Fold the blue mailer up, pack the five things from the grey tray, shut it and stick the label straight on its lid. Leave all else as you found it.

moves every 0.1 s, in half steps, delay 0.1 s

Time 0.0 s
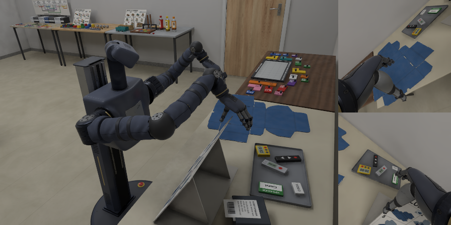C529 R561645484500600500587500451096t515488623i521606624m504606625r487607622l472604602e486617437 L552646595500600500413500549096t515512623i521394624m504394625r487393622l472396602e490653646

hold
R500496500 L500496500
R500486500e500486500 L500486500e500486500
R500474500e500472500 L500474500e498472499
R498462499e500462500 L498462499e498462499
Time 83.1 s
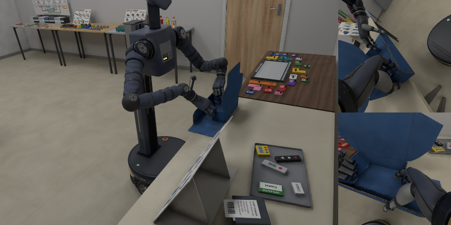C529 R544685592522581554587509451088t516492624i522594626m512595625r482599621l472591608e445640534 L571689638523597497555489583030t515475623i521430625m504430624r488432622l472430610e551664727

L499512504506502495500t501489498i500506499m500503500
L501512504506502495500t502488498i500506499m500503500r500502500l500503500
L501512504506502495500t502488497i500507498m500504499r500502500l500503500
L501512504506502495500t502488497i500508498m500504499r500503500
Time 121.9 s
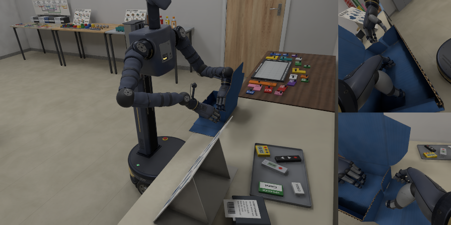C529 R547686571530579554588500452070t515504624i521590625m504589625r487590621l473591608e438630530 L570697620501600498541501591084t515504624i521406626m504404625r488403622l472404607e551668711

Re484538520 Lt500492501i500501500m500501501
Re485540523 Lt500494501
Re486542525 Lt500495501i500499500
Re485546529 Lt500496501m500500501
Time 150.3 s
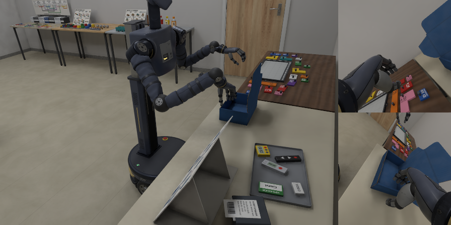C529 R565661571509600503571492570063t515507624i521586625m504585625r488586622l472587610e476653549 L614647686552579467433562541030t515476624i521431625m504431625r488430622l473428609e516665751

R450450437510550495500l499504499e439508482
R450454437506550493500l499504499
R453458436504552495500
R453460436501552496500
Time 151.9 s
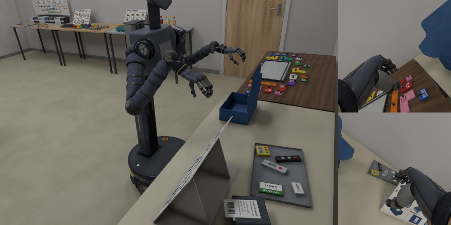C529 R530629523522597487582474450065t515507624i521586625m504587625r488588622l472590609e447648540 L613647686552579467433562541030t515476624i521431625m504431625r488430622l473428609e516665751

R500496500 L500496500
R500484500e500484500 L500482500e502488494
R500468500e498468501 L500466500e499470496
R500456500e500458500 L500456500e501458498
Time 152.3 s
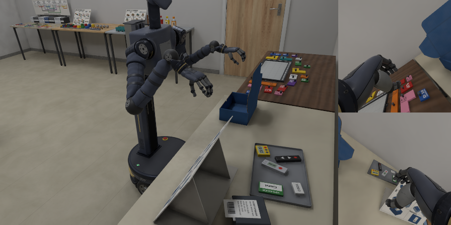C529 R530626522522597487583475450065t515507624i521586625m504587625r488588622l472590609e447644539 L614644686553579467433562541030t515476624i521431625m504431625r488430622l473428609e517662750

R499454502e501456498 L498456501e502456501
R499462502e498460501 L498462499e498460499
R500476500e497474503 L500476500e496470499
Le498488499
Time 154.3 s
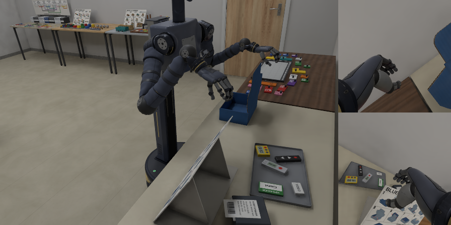C529 R548617483519597483573475437065t515507624i521586625m504587625r488588622l472590609e469636512 L657635630546579459440562551030t515476624i521431625m504431625r488430622l473428609e574653708

B539499481
L496498505 B528499487
B516500494
B505500502
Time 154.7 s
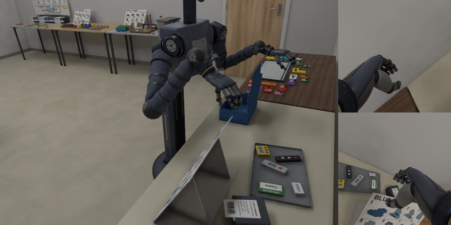C529 R552617471518597483570475433065t515507624i521586625m504587625r488588622l472590609e474636505 L668635612544579457443561554030t515476624i521431625m504431625r488430622l473428609e587653696

B500500511
B499500523
R502500501 L499500502500498500500 B500500536
R507502498 B500500548
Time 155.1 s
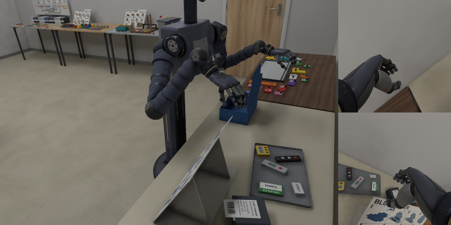C529 R558616473519597483573474437065t515507624i521586625m504587625r488588622l472590609e481636503 L668634620546579459441562551030t515476624i521431625m504431625r488430622l473428609e582653701

L502500501 B500500557
L501500504 B500500564
R499498504 B500500570
R501500502500498500500 L499500502 B499500575
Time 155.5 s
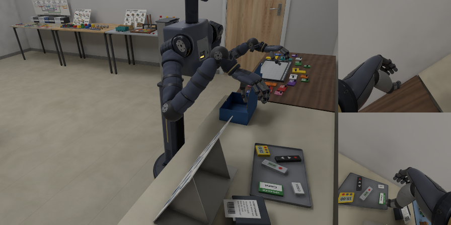C529 R585617483522597487583475451065t515507624i521586625m504587625r488588622l472590609e505636499 L666634648553579469432562540030t515476624i521431625m504431625r488430622l473428609e565653712

B500500576
B500500575
B500500571
B500500566
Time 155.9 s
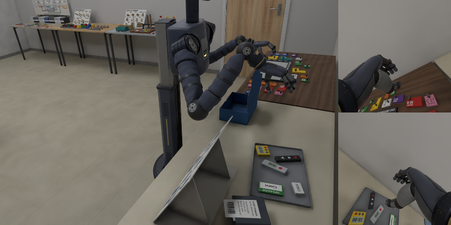C529 R615617503524597493593475472065t515507624i521586625m504587625r488588622l472590609e533636500 L656635681559579482425562523030t515476624i521431625m504431625r488430622l473428609e544653721

B500500559
B500500550
R499500498 B500500539
L501500498 B500500527
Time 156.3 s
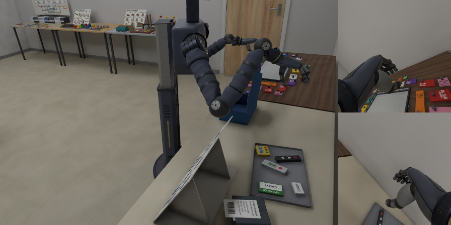C529 R633617520525597496596475487065t515507624i521586625m504587625r488588622l472590609e549636503 L646635703561579491422562511030t515476624i521431625m504431625r488430622l473428609e531653724

R497500497 B500500514
R497500497500502500500 L501498496
hold
hold
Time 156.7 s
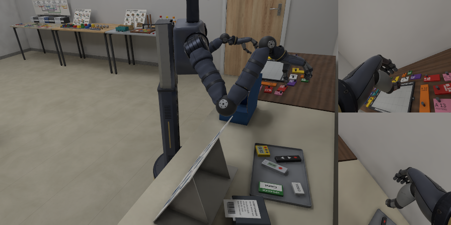C529 R637617526525597497596475491065t515507624i521586625m504587625r488588622l472590609e555636505 L641634709561579494422562507030t515476624i521431625m504431625r488430622l473428609e526653724

hold
hold
R494530479503522503500t500499500i500501500m500501500r500501500
R488560457507544506500
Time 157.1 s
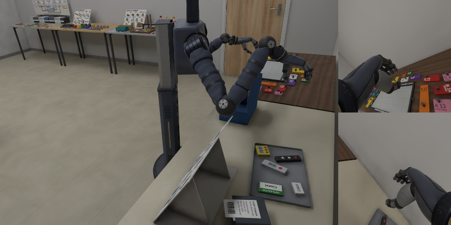C529 R637619524524597497596476484065t515507624i521587625m504587625r488588622l472590609e553637505 L642634709561579494422562507030t515476624i521431625m504431625r488430622l473428609e526653724

R484572449507552506500
R484570449507552506500
R486570450507554506500
R486570450507554506500
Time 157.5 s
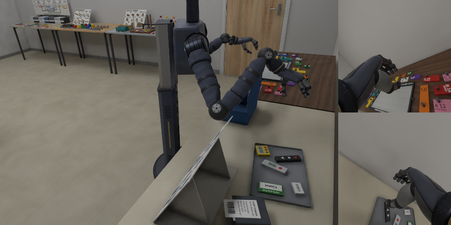C529 R633635513518598494583482447066t515506624i521587625m504588625r488588622l472590609e546644508 L641634709561579494422562507030t515476624i521431625m504431625r488430622l473428609e526653724

R486572450506552508500
R486572450506552508500
R486570450508552507500
R486570450507552506500
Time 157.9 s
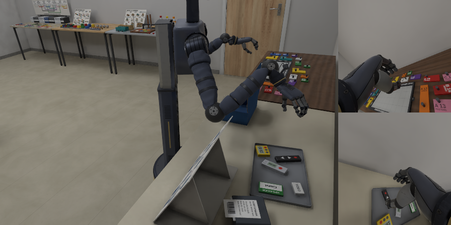C529 R630650501510599495556490418066t515506624i521587625m504588625r488588622l472590609e544649513 L641634709561579494422562507030t515476624i521431625m504431625r488430622l473428609e526653724

R486570450506552508500
R486570450506552508500
R486570448507552506500
R488568450507550506500
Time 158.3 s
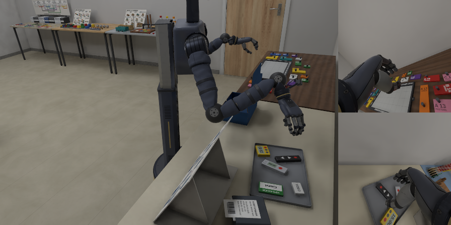C529 R627664492504600497525496403066t515506624i521587625m504588625r488588622l472590609e545652517 L641634709561579494422562507030t515476624i521431625m504431625r488430622l473428609e526653724

R490552464505540506500
R492532477503526505500
R495516488501512502500
hold
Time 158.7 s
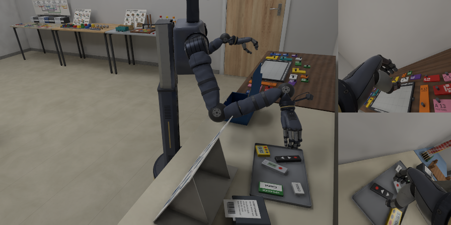C529 R625674485500600500500500400066t515506624i521587625m504588625r488588622l472590609e549653521 L642634709561579494422562507030t515476624i521431625m504431625r488430622l473428609e526653724

hold
hold
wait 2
R498498501
R495496503e496498493
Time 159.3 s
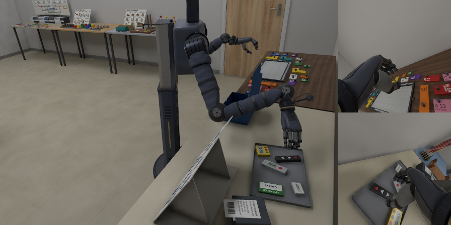C529 R625674484500600500499500400066t515506624i521587625m504588625r488588622l472590609e549653521 L642634709561579494422562507030t515476624i521431625m504431625r488430622l473428609e526653724

Re496496493
hold
hold
R500500500
R500510500t500505500i500495500m500495500r500495500l500496500
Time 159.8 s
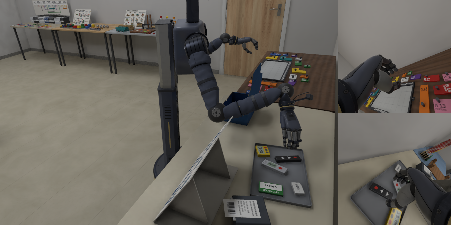C529 R624674485500600500499500400066t515506624i521587625m504588625r488588622l472590609e549653520 L641634709561579494422562507030t515476624i521431625m504431625r488430622l473428609e526653724

R501532498
R501554498t500505500i500495500m500495500r500495500l500496500
R502560499t500505500m500499500
R502560499t500501500m500499500
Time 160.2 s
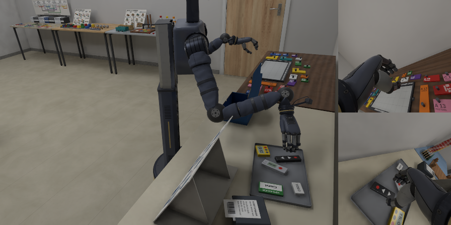C529 R624680485500600500499500400057t515511624i521583625m504583625r488584622l473585609e547654522 L641634709561579494422562507030t515476624i521431625m504431625r488430622l473428609e526653724

R500560500m500499500
R500554500
R500538500
R500524500
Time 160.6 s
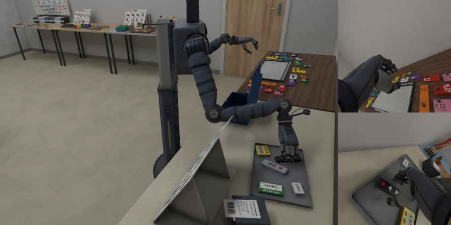C529 R624694484500600500499500400055t515512624i521582625m504582625r488583622l473584609e546657525 L641634709561579494422562507030t515476624i521431625m504431625r488430622l473428609e526653724

hold
hold
Rt500502500i500498500m500497500r500497500l500498500
Rt500505500i500495500m500495500r500495500l500496500
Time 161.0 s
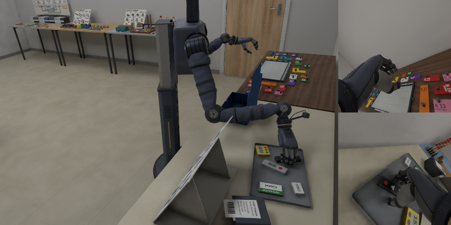C529 R624696484500600500499500400054t515512624i521581625m504581625r488582622l473584609e545657525 L641634709561579494422562507030t515476624i521431625m504431625r488430622l473428609e526653724

Rm500495500r500495500l500496500
Rt500504500i500495500m500495500r500495500l500496500
Rt500504500i500495500m500495500r500495500l500496500
Rt500504500i500495500m500495500r500495500l500496500
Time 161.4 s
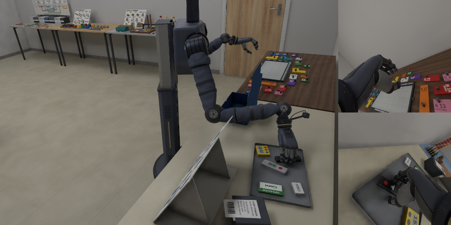C529 R624696484500600500499500400042t515517624i521575625m504574625r488575622l473578609e545657525 L642634709561579494422562507030t515476624i521431625m504431625r488430622l473428609e526653724

Rt500504500i500495500m500495500r500495500l500496500
Rt500504500i500495500m500495500r500495500l500496500
Rt500504500i500495500m500495500r500495500l500496500
Rt500505500i500495500m500495500r500495500l500496500
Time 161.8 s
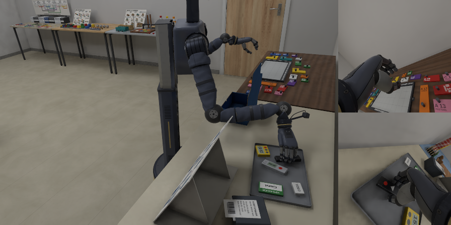C529 R624696484500600500499500400031t515522625i521568625m504568626r488569622l472573609e545657525 L642634709561579494422562507030t515476624i521431625m504431625r488430622l473428609e526653724

Rt500505500i500495500m500495500r500495500l500495500
Rt500503499i500498499m500499499r500494500l500492500
Rt500512497i500495498m500498498r500496500
Rt501520494i500492497m500496498r500497499
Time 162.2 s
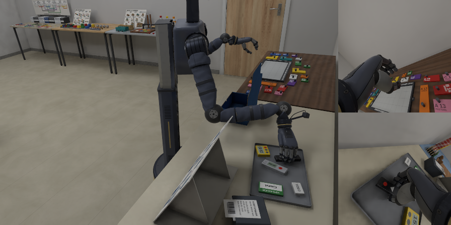C529 R624696484500600500499500400029t516523624i521566625m504566625r488564622l472565609e545657525 L641634709561579494422562507030t515476624i521431625m504431625r488430622l473428609e526653724

Rt501523493i500490497m500495498r500497499
Rt501522494i500489497r500496499l500499500
Rt500520494i500488497m500494498
hold
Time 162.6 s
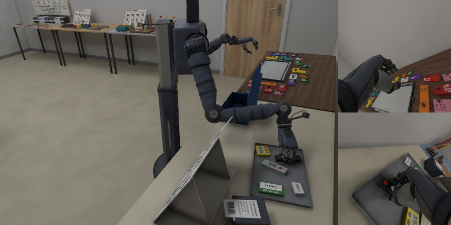C529 R624696484500600500499500400027t516525624i521567625m504566625r487565622l472564609e545657525 L641634709561579494422562507030t515476624i521431625m504431625r488430622l473428609e526653724

hold
R499452502500484500500
R496408505498466499500e472482460
R489406517499446498500e444478450
R479432534499428498500
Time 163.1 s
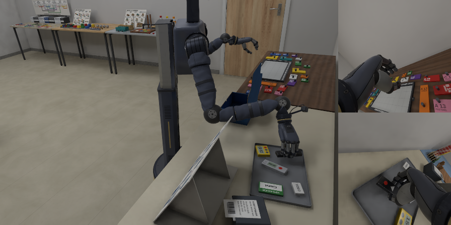C529 R624686485500600499511499401027t516525624i521567625m504566625r487564622l472563609e542655521 L642634709561579494422562507030t515476624i521431625m504431625r488430622l473428609e526653724

R475456543497418495500
R474472546497416495500
R473480548497418495500
R472484550497418495500t499520495m501495499r501495498
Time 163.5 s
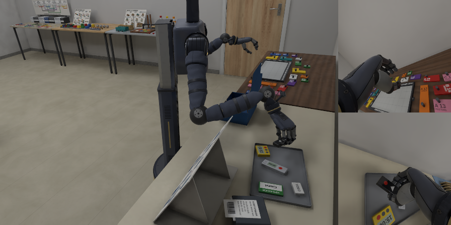C529 R619676493503600498564496423027t516525624i521567625m504566625r487564622l472563609e524650512 L641634709561579494422562507030t515476624i521431625m504431625r488430622l473428609e526653724

R469488549497416495500
R467488548497416495500
R463490547499418496500
R457492547499418498500t499522494r500497499
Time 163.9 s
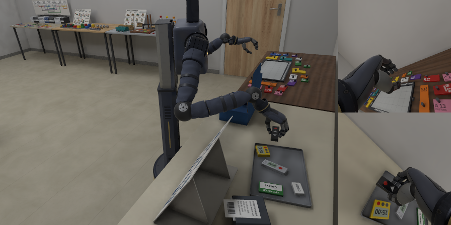C529 R613673504507600498597493476027t516524624i521566625m504566625r488564622l472563609e507638504 L641634709561579494422562507030t515476624i521431625m504431625r488430622l473428609e526653724

R446494548498418499500
R439496551498418501500
R430498552496418505500e477454485
R424500552498418506500
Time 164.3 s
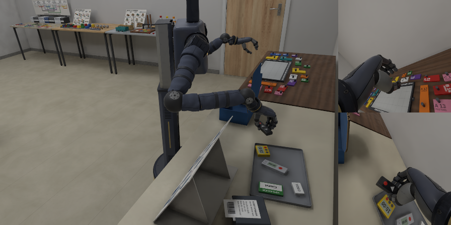C529 R599671517507600501590494544027t516524624i521566625m504566625r488565622l472563609e496620496 L641634709561579494422562507030t515476624i521431625m504431625r488430622l473428609e526653724

R416500556498420506500
R415500560501426504500
R417500569506442500500
R419502576514462496500e446534547
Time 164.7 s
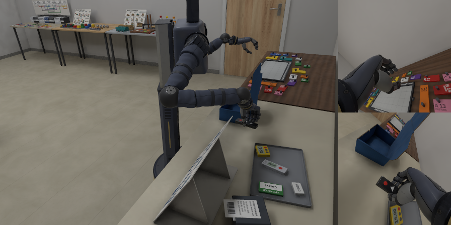C529 R581671530503600502552496585027t516524624i521566625m504566625r488565622l472563609e491618498 L642634709561579494422562507030t515476624i521431625m504431625r488430622l473428609e526653724

R429502585519484493500e434546568
R447502593524498490500e434552582
R481502599521504492500e464558573
R515502605516506494500e504556543
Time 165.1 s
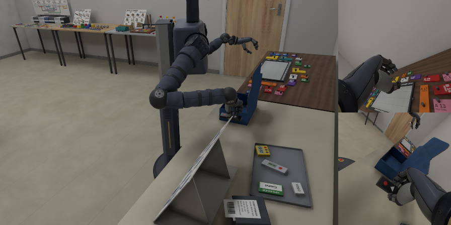C529 R569672547508599515542483589027t516524624i521566625m504566625r488565622l472563609e480626510 L641634709561579494422562507030t515476624i521431625m504431625r488430622l473428609e526654724

R540500602509506497500e538552513 L502502501
R552500597507504498500e563550492 L502502499
R557500596504504499500
R556502598499504502500
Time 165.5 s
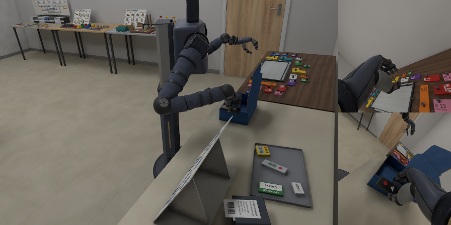C529 R576672570512597523544474586027t516524624i521566625m504566625r488565622l472563609e487638515 L642634709561579494422562507030t515476624i521431625m504431625r488430622l473428609e526653724

R558502599490504505500e611590546
R562502600481502509500e635596572
R566502601473500515500e663586591
R562502594468500517500e667560598
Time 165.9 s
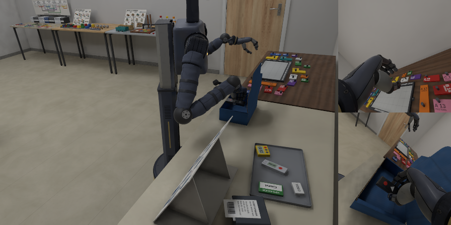C529 R590673594507599513547486587027t516524624i521566625m504566625r488565622l472563609e521661529 L641634709561579494422562507030t515476624i521431625m504431625r488430622l473428609e526654724

R538498560478500510500 L499500502
L498498499
L497496497
hold
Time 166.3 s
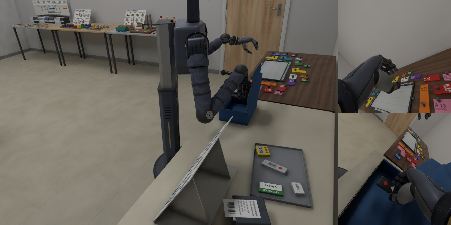C529 R597673604500600499547501588027t516524624i521566625m504566625r488565622l472563609e535664538 L642635709561579494421562507030t515476624i521431625m504431625r488430622l473428609e526653724

hold
Rt498521494i499489497r501495498
hold
R500502500
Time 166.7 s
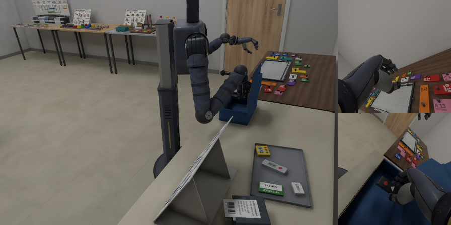C529 R596673603500600500547500588027t516524624i521566625m504566625r488565622l472563609e535664537 L642634709561579494422562507030t515476624i521431625m504431625r488430622l473428609e526653724

hold
R500500500
hold
hold
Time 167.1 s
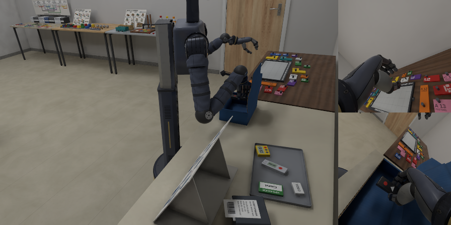C529 R596673603500600500547500588027t515524624i521566625m504566625r488565622l472563609e535664537 L642634709561579494422562507030t515476624i521431625m504431625r488430622l473428609e526653724

R504532499
R509564498
R509574498t499521494r500496499
R509570498500502500500
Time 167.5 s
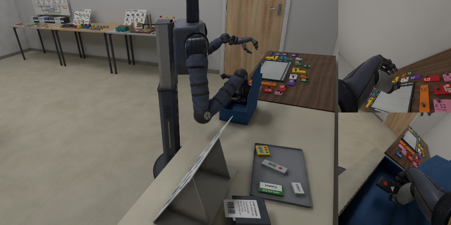C529 R597680603500600500547500588027t515524624i521566625m504566625r488565622l472563609e532664536 L642634709561579494422562507030t515476624i521431625m504431625r488430622l473428609e526653724

R506554500
R502538499
R501528498
R498526499t499516496i500492498m500496499r500497499
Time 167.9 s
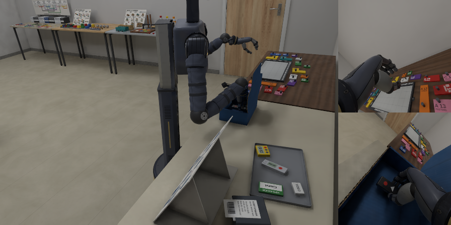C529 R599693603500600500548500588027t515524624i521566625m504566625r488565622l472563609e527664536 L642634709561579494422562507030t515476624i521431625m504431625r488430622l473428609e526653724

R498516499t500505499i500497500m500499500r500499500
Rt500499500i500501500m500501500r500501500l500501500
Rt500498500i500502500m500502500r500502500l500503500
Rt500497500i500503500m500503500r500504500l500504500
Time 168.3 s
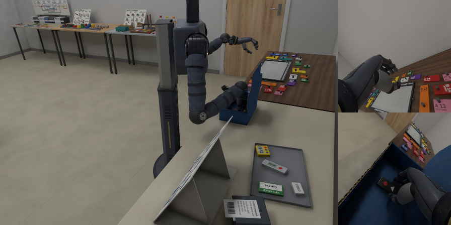C529 R598696603500600500548500588030t516522625i521567626m504567626r488566622l472564609e526664536 L642634709561579494422562507030t515476624i521431625m504431625r488430622l473428609e526653724

Rt500496500i500504500m500504500r500504500l500505500
Rt500495500i500506500m500507500r500509500l500511500
Rt500498500r500507500l500510500
hold
